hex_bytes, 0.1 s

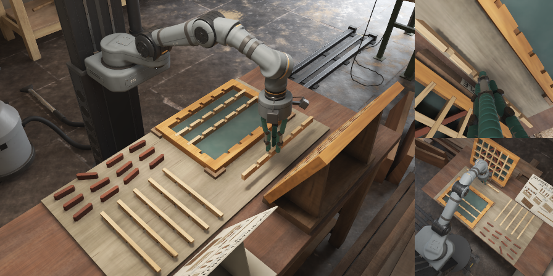R 222 880 883, 9 99 -9, -71 12 69, 20. Base. Camera 963, 0 69 72, 100 -1 0

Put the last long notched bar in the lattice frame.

80291B7DA7C780C7F9E3B800800800
